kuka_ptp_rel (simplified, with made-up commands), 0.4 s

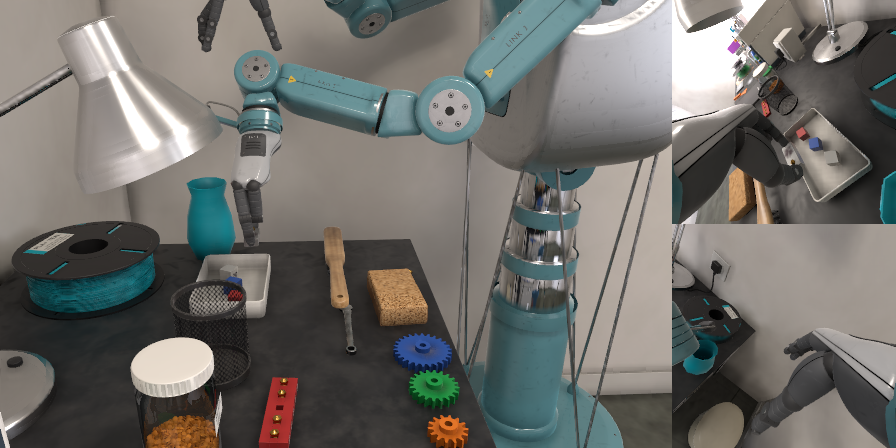R joints 72 -1 -48 84 21 -104 50, 568 6 324, 0 0 -100, 100 0 0, 96, tips 15 -12 123, 21 106 124, 4 106 125. L joints 42 -1 -16 67 -29 -109 94, 541 263 91, -1 0 -100, 0 -100 0, 22, tips 15 -21 124, 15 -70 125, 6 -45 63. Torso joints 337. Camera 457 1041 413, -4 -93 -38, -100 5 0

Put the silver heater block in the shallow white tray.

R: PTP_REL {A1 -0.01, A2 0.00, A3 0.00, A4 -0.05, A5 0.00, A6 0.04, A7 -0.02}
L: PTP_REL {A1 0.15, A2 0.17, A3 -0.51, A4 -2.21, A5 0.88, A6 1.55, A7 1.69}
L: GRIP(6.7)
